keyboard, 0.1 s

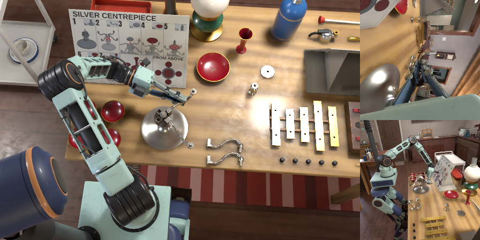R 9 1268 551, 91 23 -33, 31 -93 21, 8. Base. Camera 1381, 0 94 35, 100 -1 0

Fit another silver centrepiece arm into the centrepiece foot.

> z20
